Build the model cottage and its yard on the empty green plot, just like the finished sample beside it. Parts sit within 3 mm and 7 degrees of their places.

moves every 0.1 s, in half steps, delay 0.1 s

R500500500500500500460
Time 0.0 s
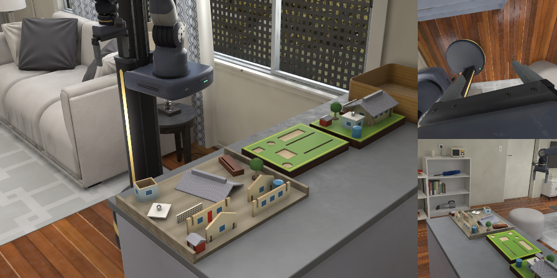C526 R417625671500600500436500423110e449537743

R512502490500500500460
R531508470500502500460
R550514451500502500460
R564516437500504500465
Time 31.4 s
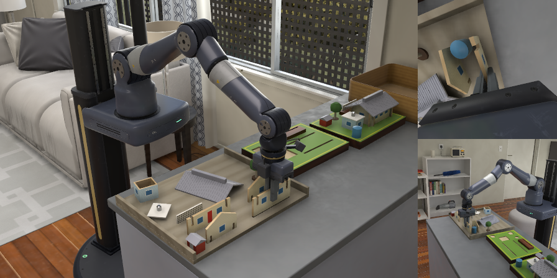C526 R541690550499600500565500424005e490587603

R500430502
R500412502
R510412517
R526432546
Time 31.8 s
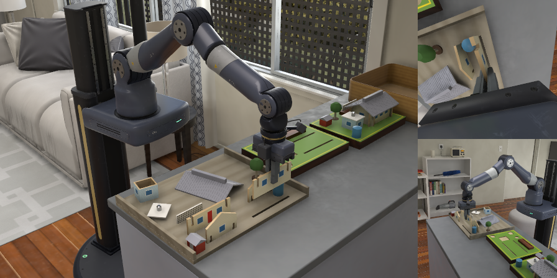C526 R541672551500600500565500424005e488579607

R543458570
R551480584
R555494588
R554498590
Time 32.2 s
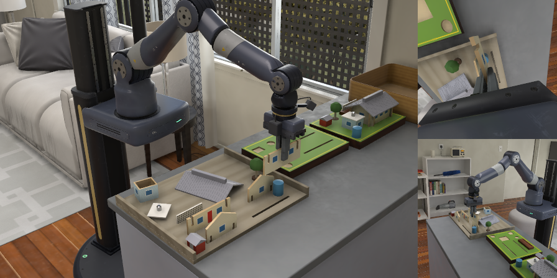C526 R552667569499600499565500424005e492573616

R552498590500502498500
R552498590
R554500590
R554500590
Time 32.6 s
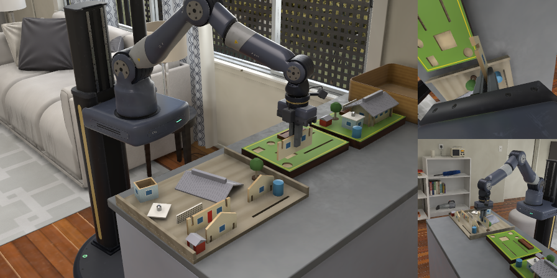C526 R564667589500600499564500423005e498572626

R554502590
R554502590502502500500
R554506590
R553510588
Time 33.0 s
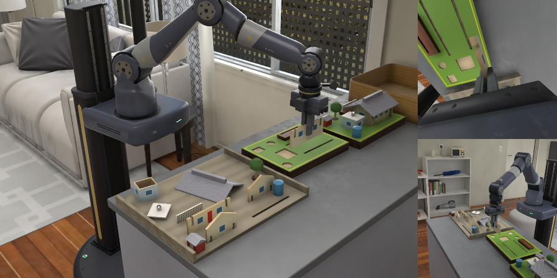C526 R577668609499600500564500423005e505575636

R549520583
R548532581
R541544570
R531548553500502498500
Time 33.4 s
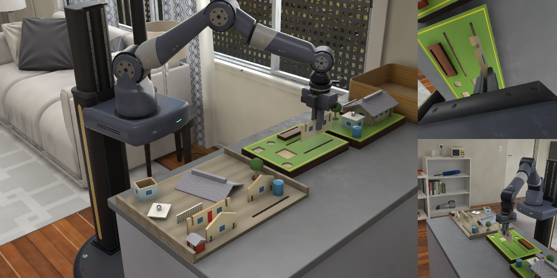C526 R587675626499600500564501423005e512583644

R519544535
R509534521
R505522511
R501508504
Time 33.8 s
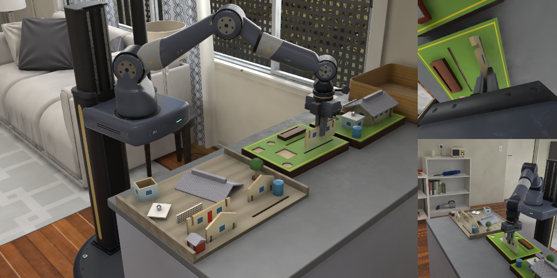C526 R591684632500600500563500422005e516589646

hold
hold
hold
R495504493497500495500
R491508491495500489500
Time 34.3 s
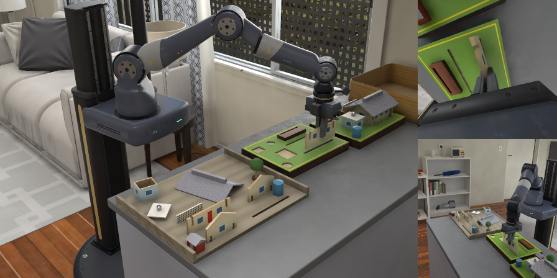C526 R591684632501600499563499422005e515589646

R491508495495498489500
R494504497495498491500
R498506500
R498504500
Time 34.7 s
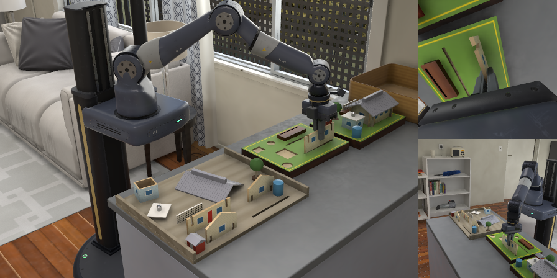C526 R590686631507600496563493423005e514585647

R496502501
hold
R494500503
R494502501
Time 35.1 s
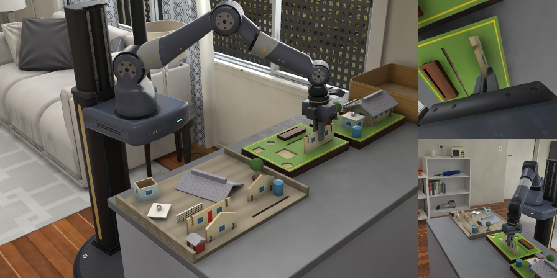C526 R590687631507600496564492423005e514585647

R494502499
R495500495
R496498497501502504500
R496500497503500508500
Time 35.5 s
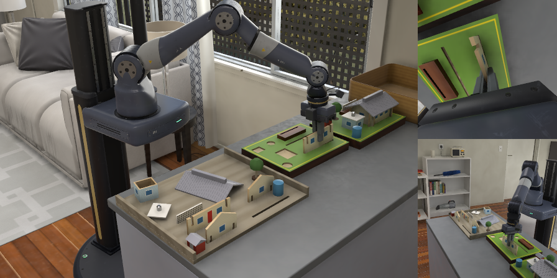C526 R589687631506600497563494423005e514586646

R498502498505500511500
R498504498505500509500
R498506498501500504500
R498506500500500502500
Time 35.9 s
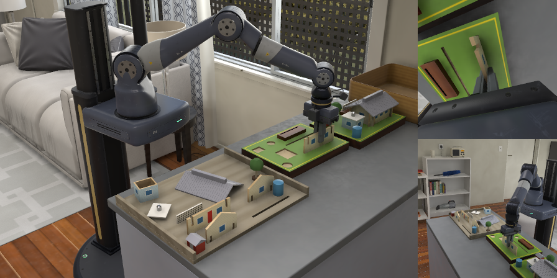C526 R590689631500600500563499423005e516590645

hold
hold
R496502499500500500517
hold
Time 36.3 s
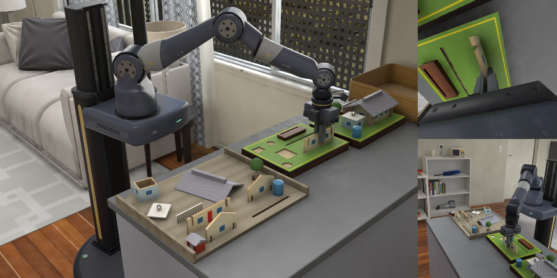C526 R590689631500600499563500423006e516591645

hold
R500496500
hold
R498492500
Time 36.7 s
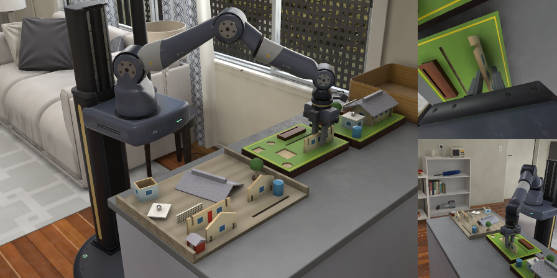C526 R590689631500600500563500423022e516591645

R498484500
R498464500
R494446497
R478434481
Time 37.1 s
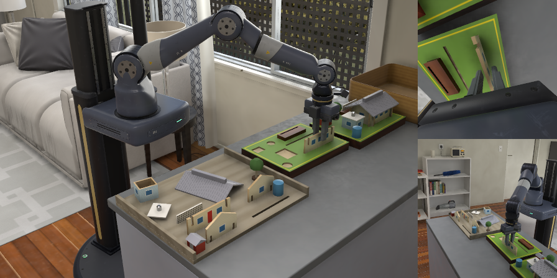C526 R589682630500600499563500423022e514587646

R461438460
R441460442
R429484428
R424496423
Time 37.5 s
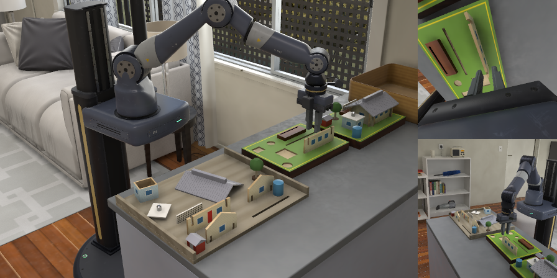C526 R578674618500600500563500423022e506576640

R424496423500498500500
R423496425
R423498425
R422498421
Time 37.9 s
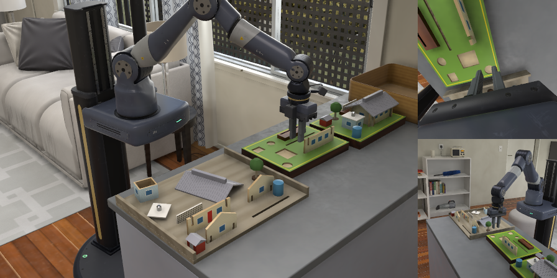C526 R562673601500600500564500423022e498569632

R424498421
R425498425
R423498425
R423500425
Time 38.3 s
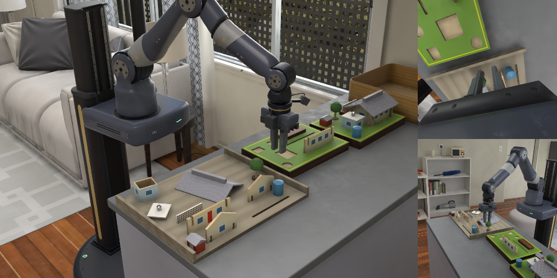C526 R546673584500600500564500423022e489565623

R424502423500498500500
R426502423
R425502425
R424504423
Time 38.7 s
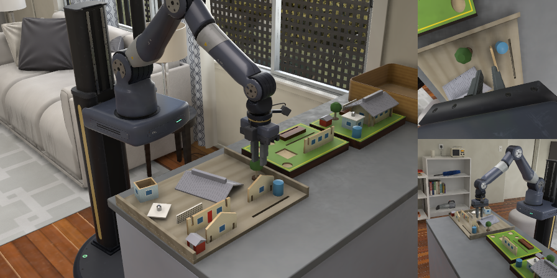C526 R529674567500600500565500424022e481565614

R424504423
R425504425
R425506425
R425508425
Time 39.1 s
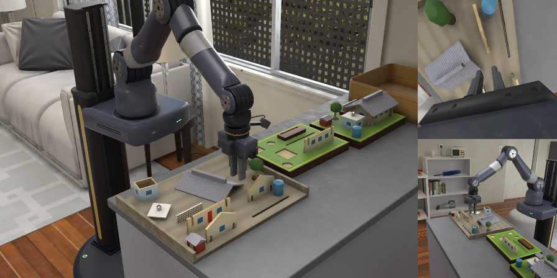C526 R513675549500600500565500424022e473567605

R429512430
R438518439
R448522449
R465520463
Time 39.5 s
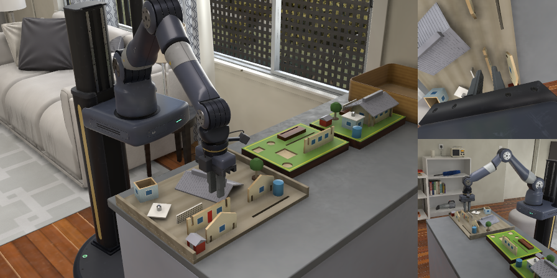C526 R500679536500600500565500424022e467573597

R475518476
R487508490500498500500
hold
hold
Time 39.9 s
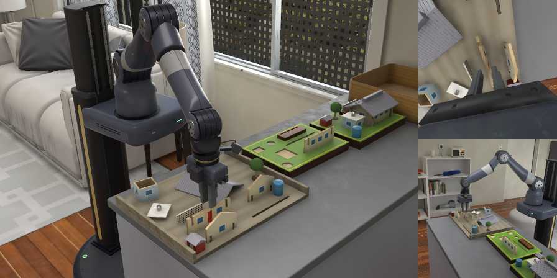C526 R497682532500600500565500424022e466575594

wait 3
R500500502
R499500504
hold
hold
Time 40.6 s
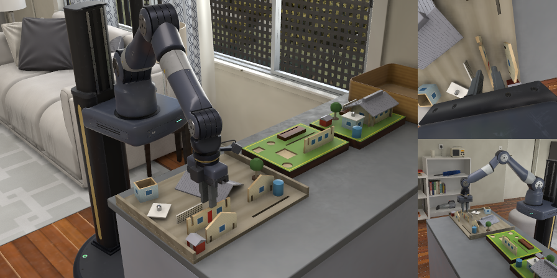C526 R497682532500600500565500424022e466575594

hold
R500518500
R500536498498500502500
R500542500
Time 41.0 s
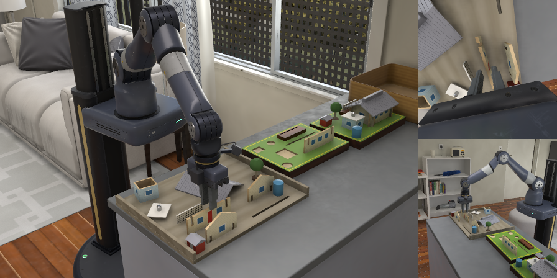C526 R497686532500600500565500424022e467577593

R500538502
R498528502
R498520502
R500508500
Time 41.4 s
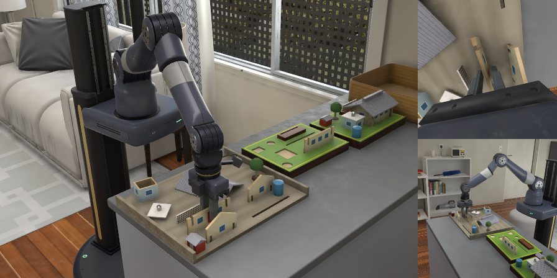C526 R497693532499600500565500424022e468581591

hold
hold
hold
R498500502500500500478
hold
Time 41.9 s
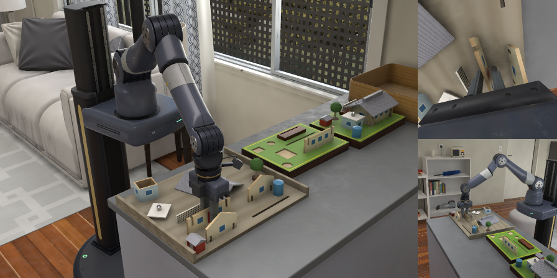C526 R497694532499600499565500424019e468581591

R498498502
hold
hold
hold
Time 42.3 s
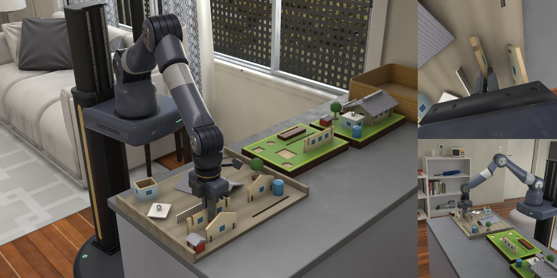C526 R497694532499600500565500424005e468581591

R500496502
R500492502
R500486502
R498480502
R498468500
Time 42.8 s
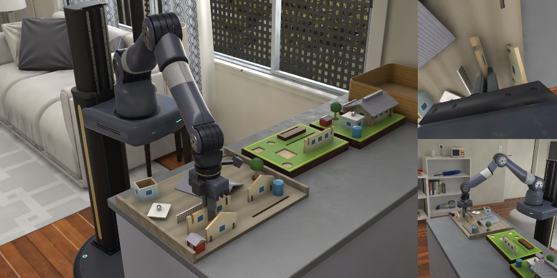C526 R497691532499600500565500424005e468580592

R500452500
R500430502
R499408504
R511412520
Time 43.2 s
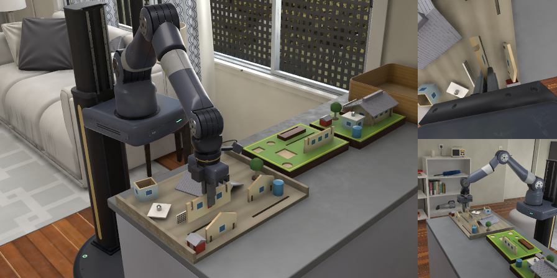C526 R497676532499600499565500424005e466572596

R532434547
R549462571
R557484582
R561494587
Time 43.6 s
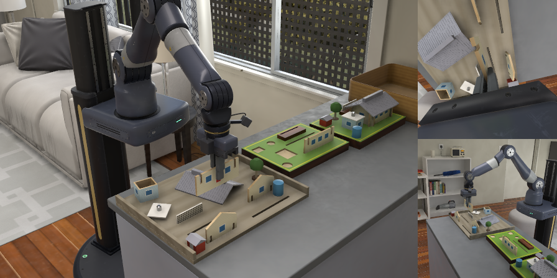C526 R507667546499600499565500424005e469563607

R561498589
R563496589500502498500
R563496589
R559496587
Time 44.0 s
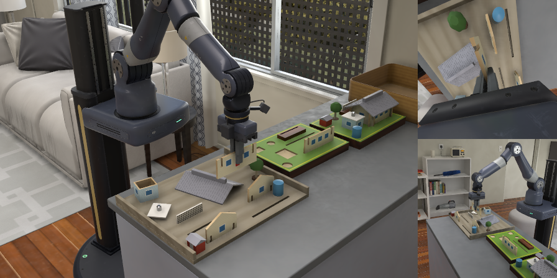C526 R521666566500600499565499424005e475558617

R561498589502500500500
R563498589
R563500589
R559500587500502500500
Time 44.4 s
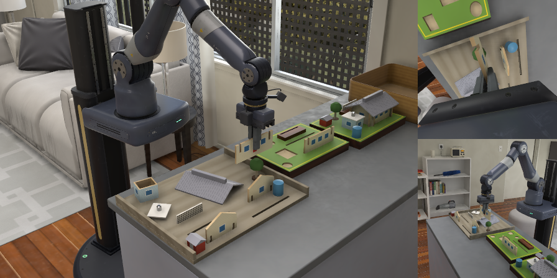C526 R534667585499600499565500424005e481557626

R559500585
R561500589
R561502587
R559502585
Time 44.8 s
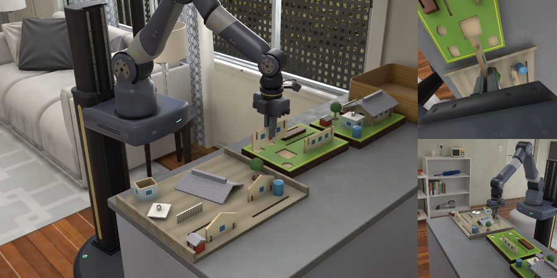C526 R548667605499600499564500423005e488558635

R559502587
R561502589
R561504589
R561504587500502498500
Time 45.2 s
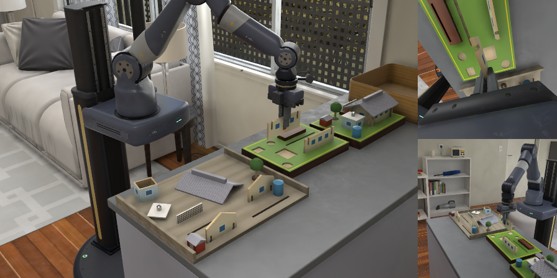C526 R561668624499600499564500423005e495561644

R559502587
R559506585
R555518582
R540536560
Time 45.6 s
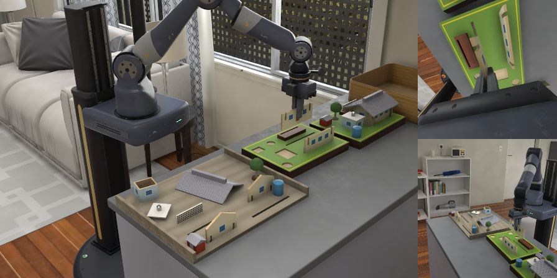C526 R575670643499600499563500422005e503568653

R520554529
R505558507
R498546502
R496528499
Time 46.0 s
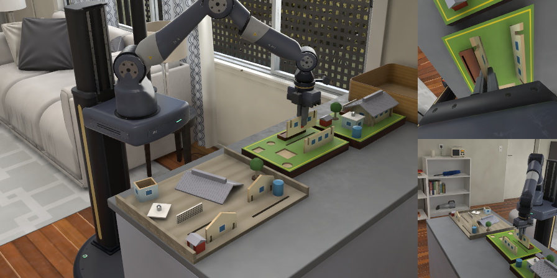C526 R578682647500600499563500422005e509575654

R496512499
hold
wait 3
R496496497
hold
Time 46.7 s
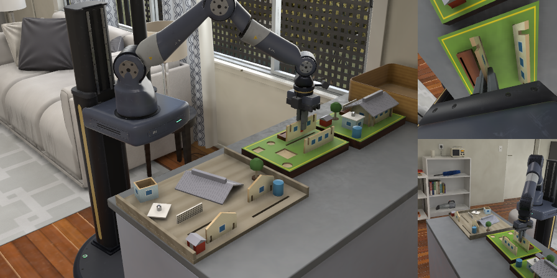C526 R577684647500600499563500423005e509575654

hold
hold
R498504500499500496500
R500510500497500492500
R500510500497500490500
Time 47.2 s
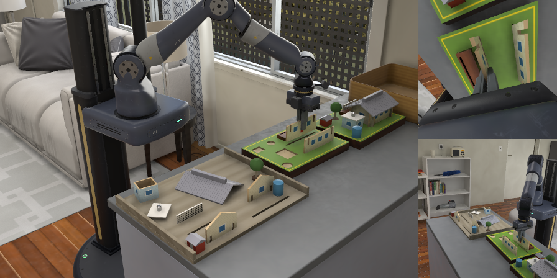C526 R577685647502600499563498422005e509575654

R498506500497500492500
R498504500
R498504502498500498500
R496502501
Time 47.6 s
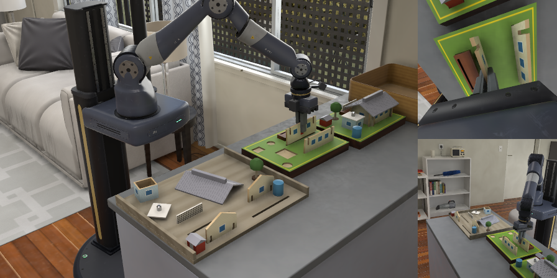C526 R578686647506600497563493423005e509574655

R496500501
R496500501
R494500501
R494500499
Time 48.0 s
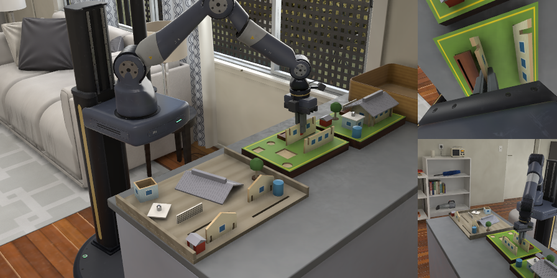C526 R577687647507600496563493423005e508574655

R493500495
R495502495503500504500
R498502498505500509500
R498504498505500511500
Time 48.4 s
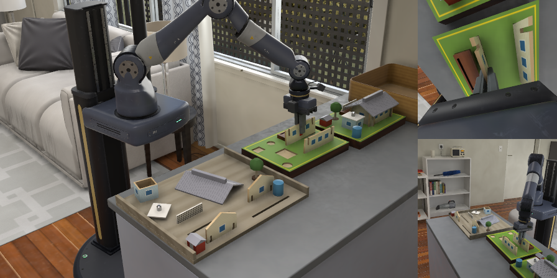C526 R577687647505600498563495422005e509575654

R498504498503500508500
R498504498501500504500
R498506500
R498502500
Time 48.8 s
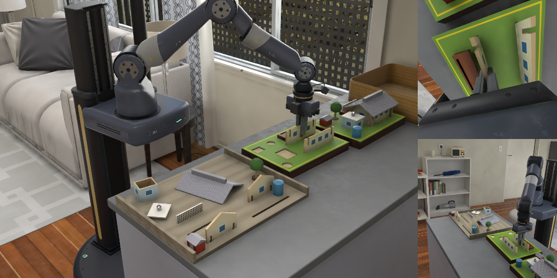C526 R577689646500600500563500422005e511578654

hold
hold
R498500500500500500517
hold
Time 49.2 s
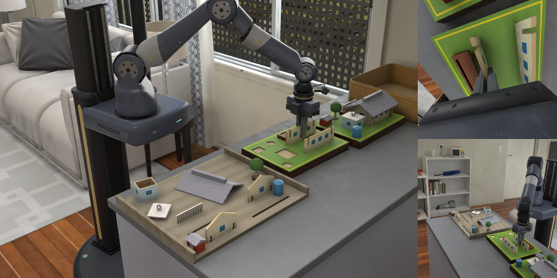C526 R577689646499600500563500422006e511578654

hold
R498498500
hold
hold
